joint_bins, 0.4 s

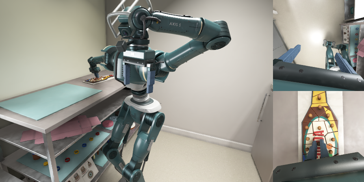R joints 97 128 -107 55 -110 75 87, -126 -810 910, -36 -18 -92, -45 89 0, 11. L joints 9 120 11 114 126 -95 27, 318 375 1180, 0 0 -100, 0 -100 0, 110. Torso joints 413. Base. Camera 664 765 1335, -62 -71 -32, -76 65 3

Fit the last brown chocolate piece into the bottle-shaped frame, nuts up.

130 127 125 126 128 127 128 22 128 128 128 128 128 128 128 255 128 128 128 128
